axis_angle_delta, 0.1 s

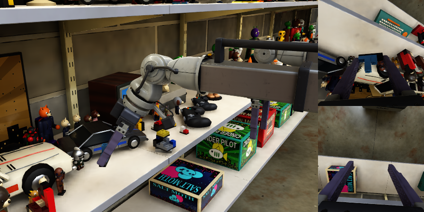R 634 -99 926, 0 0 -100, 0 100 0, 80. L 848 331 962, 45 29 -85, -53 85 0, 55. Camera 360 774 1301, 57 -76 -32, -80 -60 -1

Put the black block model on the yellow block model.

right position: 0.0 0.0 0.0
left position: 0.3 -5.3 0.0; rotation: 0.00 0.00 -1.00 8.2; gripper: 5.1
